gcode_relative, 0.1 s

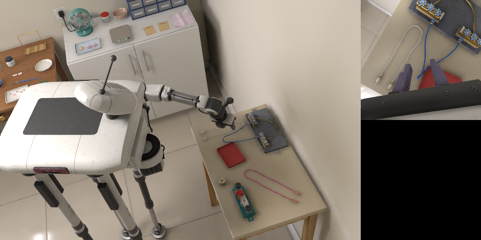R 544 336 100, 23 26 -94, 91 -40 11, 40. Base. Camera 701 -922 1623, -20 64 -75, 98 12 -16

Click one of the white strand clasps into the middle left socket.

M100 (base) -14.5 0.0 0.0
